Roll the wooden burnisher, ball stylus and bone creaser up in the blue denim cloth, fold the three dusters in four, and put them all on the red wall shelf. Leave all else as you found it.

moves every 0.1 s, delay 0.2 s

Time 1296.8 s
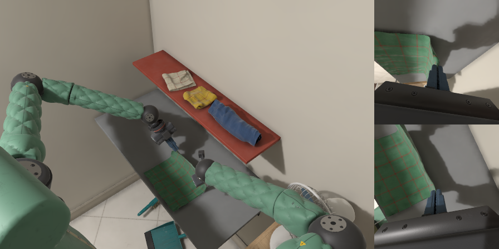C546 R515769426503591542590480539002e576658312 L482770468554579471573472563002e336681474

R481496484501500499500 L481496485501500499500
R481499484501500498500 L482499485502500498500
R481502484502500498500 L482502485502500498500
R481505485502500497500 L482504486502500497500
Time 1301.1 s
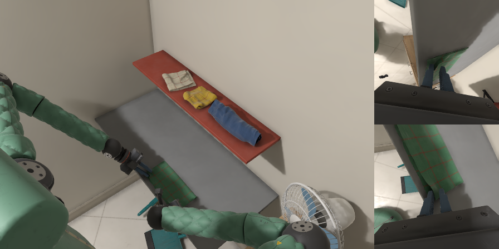C546 R484786402523578558582452532015e570684321 L452786446572568486563444554015e313672463

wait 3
L500499496
hold
hold
L501499496
hold
hold
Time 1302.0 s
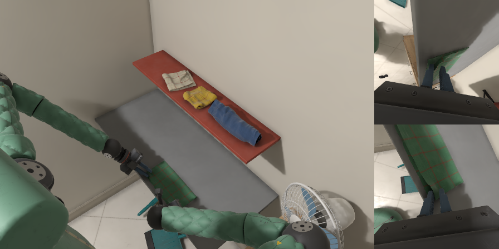C546 R484786402523578558582452532015e570684321 L452786446572568486563444554015e313672463

R498498498 L499499496
R497498496 L497498495
R495496493 L493496494
R493493491499500501500 L490494493499499500500
R492490490498500502500 L488490492498499502500
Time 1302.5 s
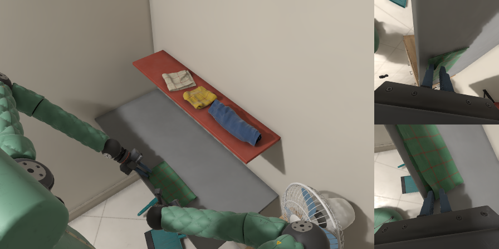C546 R483786402523578558582452532015e570684321 L451786445572568486563444554015e312671463

R493488490498500503500 L489487492498500503500e492494494
R494487490497500504500 L490487494498500504500e493494494
R495488491497500504500 L492488495498500504500e494495497
R496490494 L495490496498500503500e497496499
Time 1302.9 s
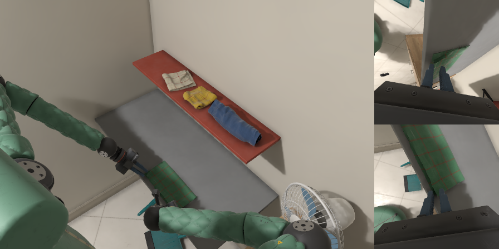C546 R480783398521580557583455533015e571682321 L446782444571569485564447556015e308667460

R498495496499500501500 L497495496e500501500
R499497498
hold
L500498498500500500500
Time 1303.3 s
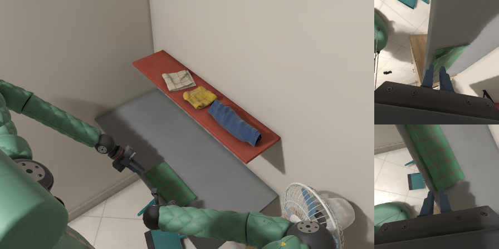C546 R479779396518582554584459535015e572679319 L444779443568572483566451557015e305665458

hold
hold
R500498498500500501500 L501499498499499501500
R501496497 L501498498499497502500
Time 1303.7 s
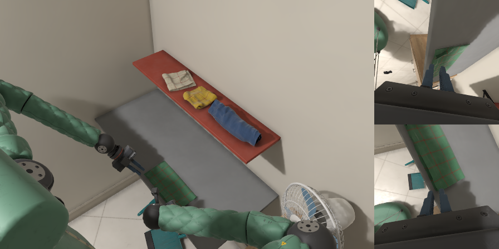C546 R479779396518582554584459535015e572679319 L444779443568572483566451557015e305665458

R503492494500500501500 L501496498498494503500
R505489491500500502500 L501494499497491505500
R506486489500499503500 L501493499495488507500
R506485489500499503500 L502492499495487508500
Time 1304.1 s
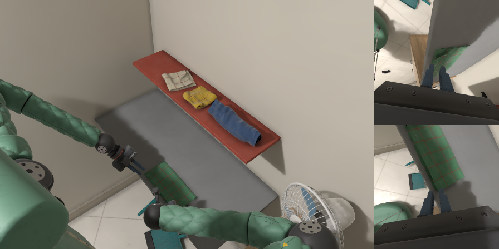C546 R480778395517583554585460535015e573678318 L444778443567573484565454561015e305665458

R507485489501499503500 L502492500495487508500
R506485489501499503500 L501493500495487508497
R507484489500499503500 L501493500494486508500
R507485489500499502500 L500493500494486509500
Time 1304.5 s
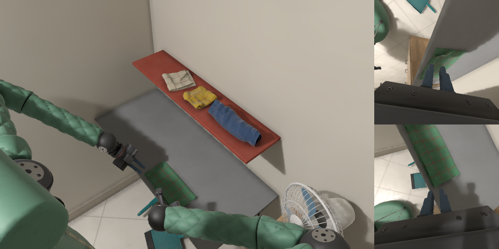C546 R482773391513583554586464536015e577673311 L444776444561579490557466575015e305665458

R507486488500499503500e510492478 L500492500494487509500
R509488487501499503503e509492477 L501492500495487508500
R511489487501499503500e509492476 L502493500495486508500
R511491487501499503500 L501494500495486508500
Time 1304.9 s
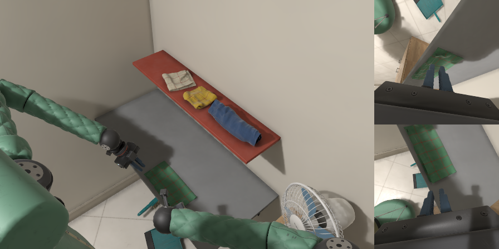C546 R485767387508584554587467537015e581669302 L445773444552585494544479587012e306666459

R511491487501499503500 L502496501496486507500
R512492487501499503500 L503499501497486507503
R512492487501499503500 L504500501497485507500
R512492487501499503503 L504501501497485507500
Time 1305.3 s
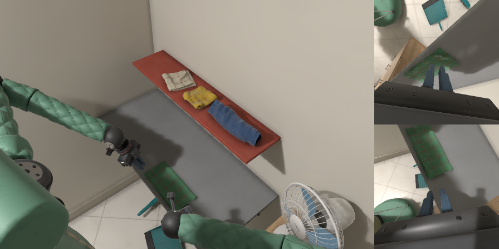C546 R490763382504583556588471538018e585665291 L445771445544590498527490596012e309667461

R512491487501499503500 L504501501497485507496
R512491486501499503500 L504501501497485507495
R511492486501499503500 L504501502497485507500
R512492487501499503500 L504501501497485507500
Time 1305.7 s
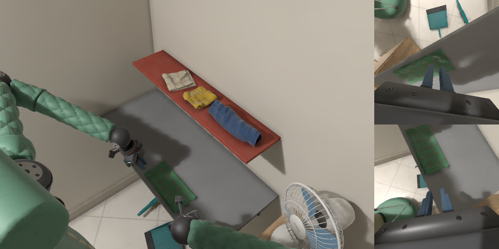C546 R496760377499582557589474539021e588662279 L447772446534594502506496600015e314671464

R512492487501499503500 L503501501498485507500
R512491487501499503504 L503501501498485507500
R511491487501499503500 L504501501497486507500
R511492487501499503505 L504501500497485507500e521506511
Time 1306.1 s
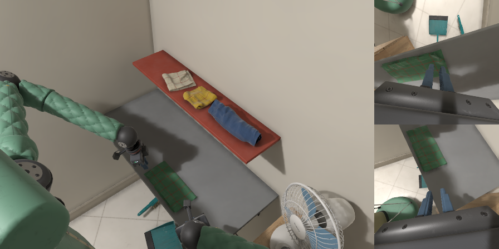C546 R501757372495581558589477539021e590658267 L449773447524597504484500599015e320674467

R512492486501499503500 L504501500497485507500e521507510
R512491486501499503500 L505500501498485506500e520507509
R512491486500499503500 L503501500497485507500
R512492487500499503500 L503500500497486507503
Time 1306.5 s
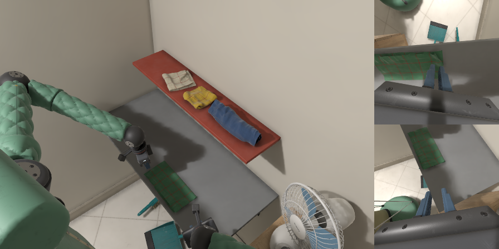C546 R506754367491580559589481541026e591654255 L451774448514599504463502593010e327677471

R511493488501499502503 L503501500497486506500
R509493490501499502500 L503501500498488505500
R506495492 L502500500499492504496
R504496495500500501500 L501499500499495503500
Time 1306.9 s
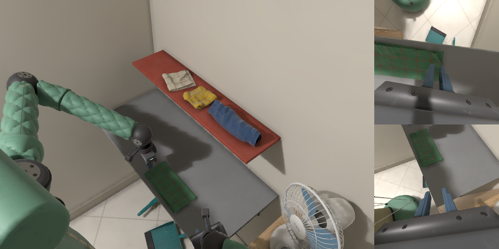C546 R511751362487579559590484542029e590648245 L452775449504600501444501583013e333680473

R501498497
hold
hold
hold
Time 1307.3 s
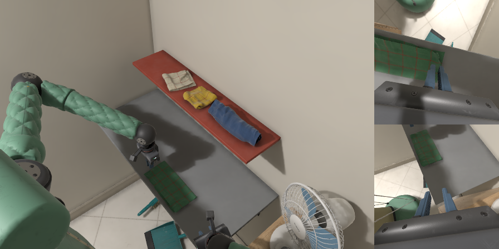C546 R513750360485579559590485542029e590646241 L453776449500600499437500578009e336681474

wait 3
L499498499
hold
hold
L500498499
hold
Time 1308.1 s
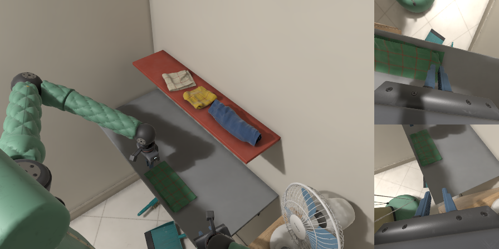C546 R513750360485579559590485542029e590646241 L453775449500600500437500578009e336681474

hold
L500500498
L500502496501500500500
L500506492
L501509489502500501503
L502512487502500501503
L502513486502500501503
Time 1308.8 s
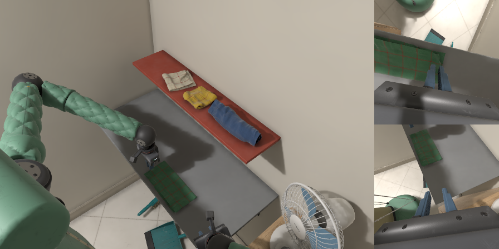C546 R513750360485579559590485542029e590646241 L453777448500600500437500578009e337682475

L501513488501500501497
L500511491501500500500
L500510494
L500508495
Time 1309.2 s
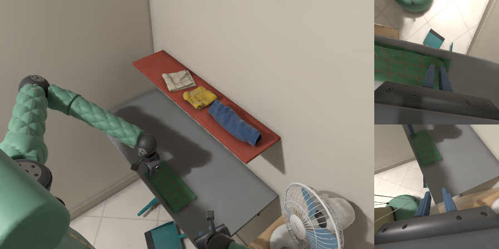C546 R513750360485579559590485542029e590646241 L454783443498600503437497578010e341685476

L499505496
L499502498
L500500499
hold
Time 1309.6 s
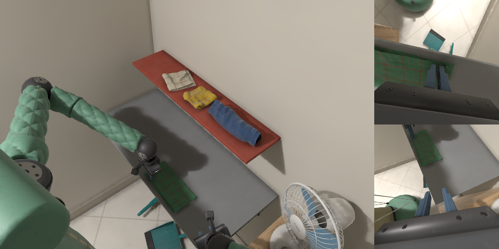C546 R513750360485579559590485542029e590646241 L454787441498600503437497578007e343687476

hold
hold
L500499499
L500502499
L500504499
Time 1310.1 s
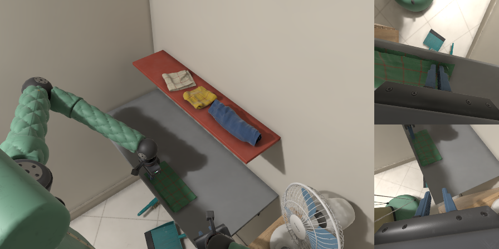C546 R513750360485579559590485542029e590646241 L454787441498600503437497578007e343687476

L499504499
L499503499
L500504498
L500503498500500500497
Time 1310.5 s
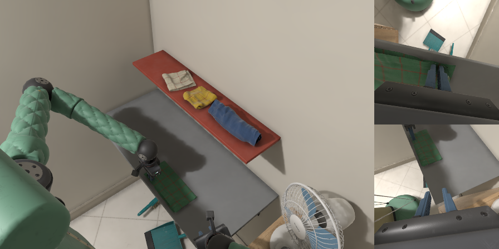C546 R513750360485579559590485542029e590646241 L454789441498600503437497578007e343688476

L500498499
hold
L499499499500500500508
hold
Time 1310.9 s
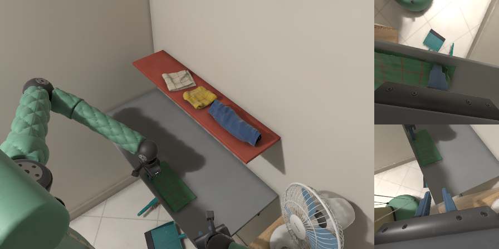C546 R513750360485579559590485542029e590646241 L454790441498600503437497578000e344689476

hold
hold
L500499498501500500507
L499499499
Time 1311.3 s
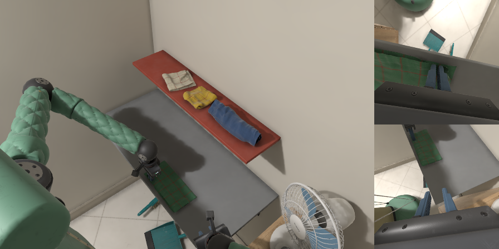C546 R513750360485579559590485542029e590646241 L454790441498600503437497578006e343688476

L498499501500500501506
L498500502
L498499502500500500507
L497499502500500500500
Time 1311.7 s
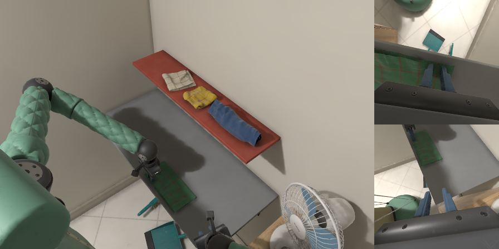C546 R513750360485579559590485542029e590646241 L453790442498600503437496578019e343688476

L497500502500500500507
L497499502
L497499502500500500506
L497500502
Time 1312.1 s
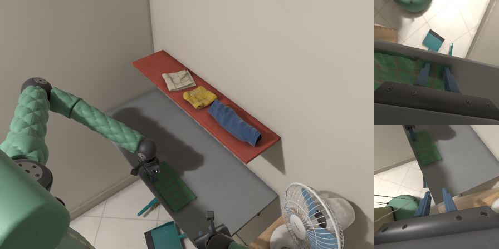C546 R513750360485579559590485542029e590646241 L452790443498600503437497578033e342688476

L497500502501500500507
L497499502
L497499502501500500506
L497500503
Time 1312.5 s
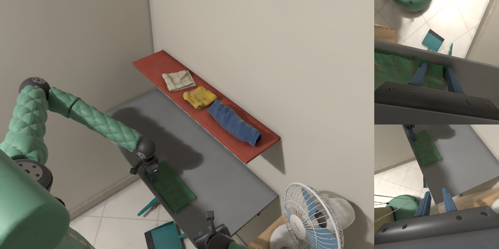C546 R513750360485579559590485542029e590646241 L451790444498600503437497578046e341687475

L497500503
L497499502500500501500
hold
hold
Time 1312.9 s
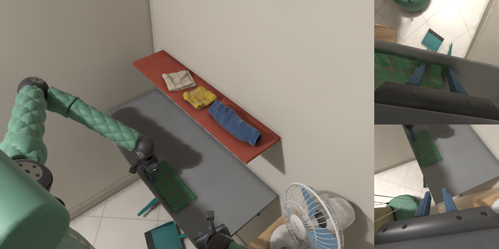C546 R513750360485579559590485542029e590646241 L451790445498600503437497578052e340687475

hold
L500496499
L502493498501500500497
L506487495
L511482490501500500496
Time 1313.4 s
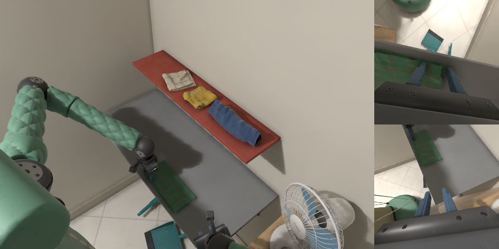C546 R513750360485579559590485542029e590646241 L450789446497600503437496578052e339686475

L518482484
L524485480500500500497
L528488477
L528489476
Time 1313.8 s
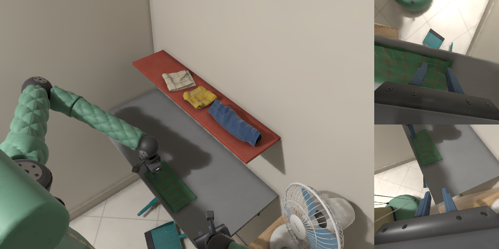C546 R513750360485579559590485542029e590646241 L456783441498600503437496578042e343687476

L526491477
L524493479500500500497e536509506
L520496481e532509504
L517499483e528511502
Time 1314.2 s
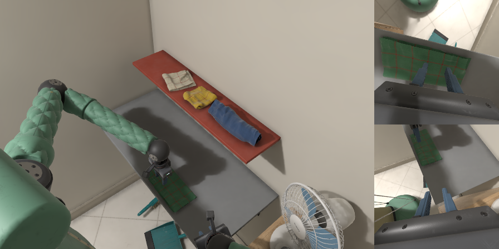C546 R513750360485579559590485542029e590646241 L468780432497600503437496578039e356692479

L515501484e525512501
L514502485e525511501
L514502485e525511500
L514502485501500500497e525511500
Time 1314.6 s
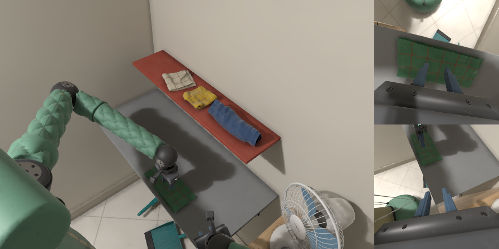C546 R513750360485579559590485542029e590646241 L475780426497600503437496578039e367696480

L514501485e525509500
L514502485
L515501485
L515501485
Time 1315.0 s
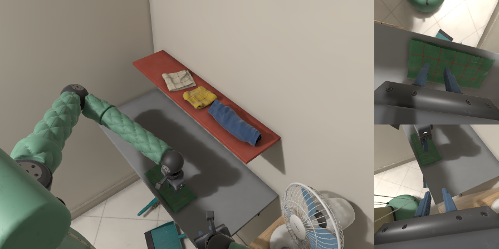C546 R513750360485579559590485542029e590646241 L481781420497600504437495578036e376700480

L514502485
L514502485
L513501487
L512501488
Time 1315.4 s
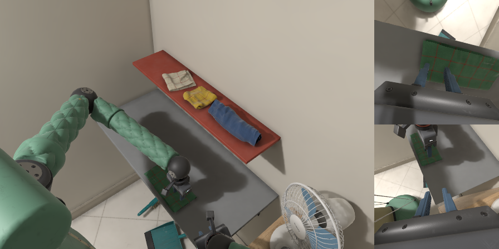C546 R513750360485579559590485542029e590646241 L488783415497600504437495578036e385703480

L508500491
L504499494
L501499498
hold
